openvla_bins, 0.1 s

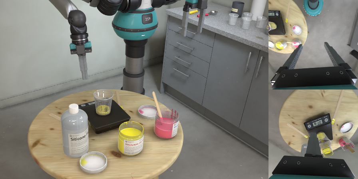R -200 -54 1251, 8 94 32, 99 -11 7, 0. L 229 -232 1226, -5 87 50, 79 -26 55, 80. Camera 744, 5 -87 -50

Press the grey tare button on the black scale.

123 143 133 126 133 128 0 128 128 128 128 128 128 255
